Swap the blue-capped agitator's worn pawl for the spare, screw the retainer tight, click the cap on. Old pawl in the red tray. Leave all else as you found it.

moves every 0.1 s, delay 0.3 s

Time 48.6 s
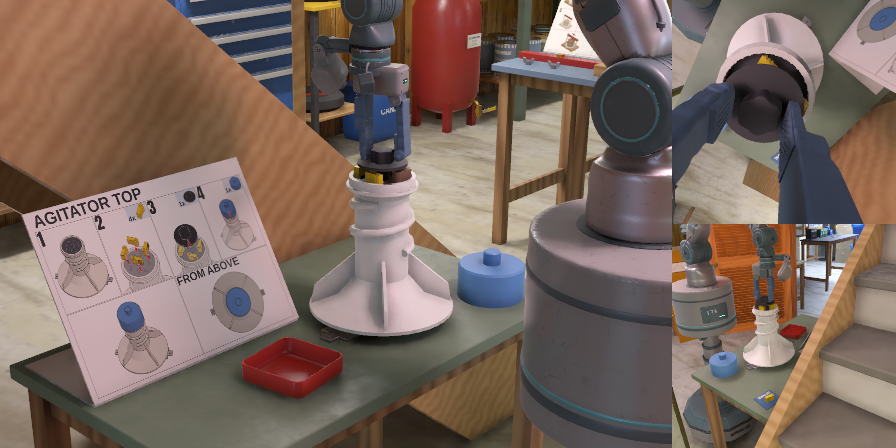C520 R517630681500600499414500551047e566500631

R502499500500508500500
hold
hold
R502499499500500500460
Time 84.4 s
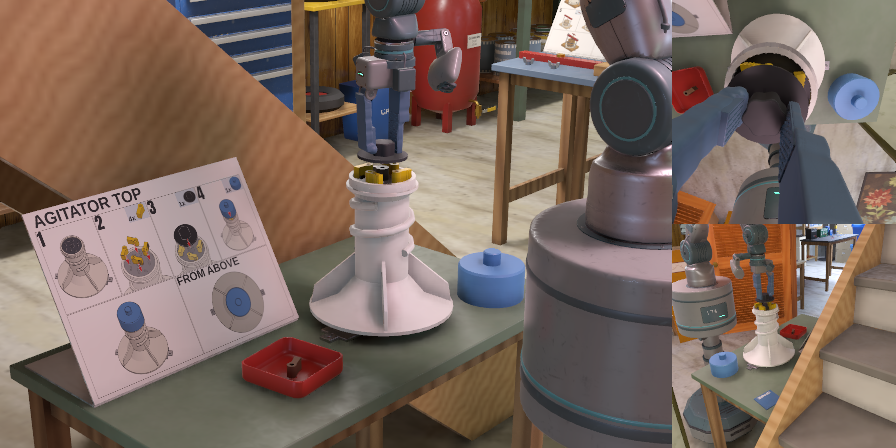C520 R526626679500600500589500545035e572496628

R501503501
R501503501
R501502500
hold
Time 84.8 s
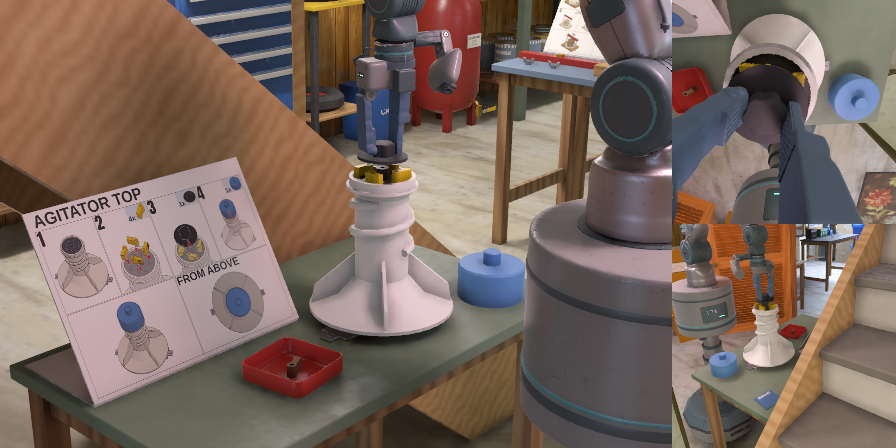C520 R526627680500600500590500545035e572496629

R501500500
R501501499
R501502499
R501504500
R501503500
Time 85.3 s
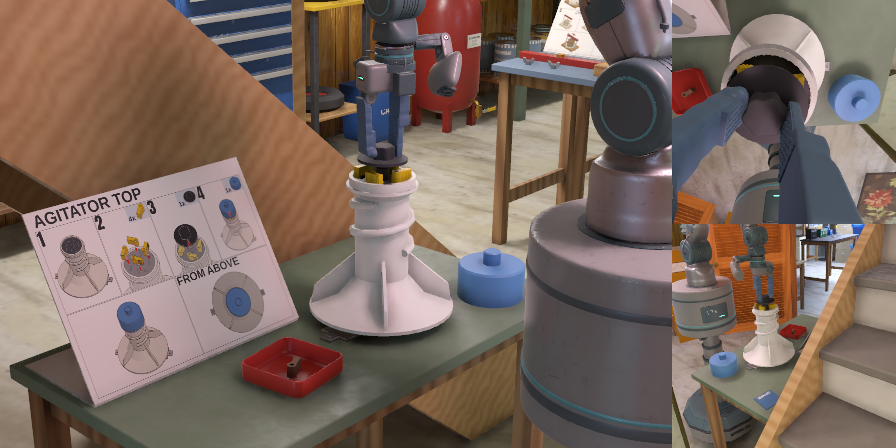C520 R526628680500600500590500545035e571497630

hold
hold
R502501498500513500500
R503501495500529500500
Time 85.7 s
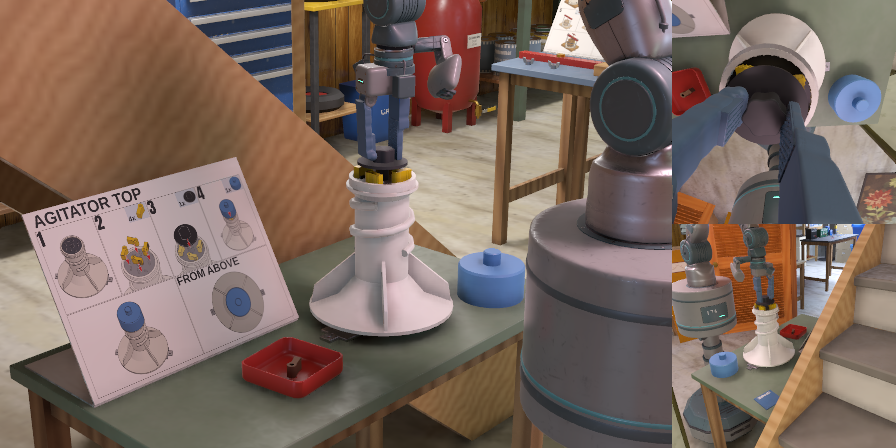C520 R526629680500600500589500545035e571497630

R503501493500545501500
R502501491500555501500
R501501490499561501500
R499501490499563500500
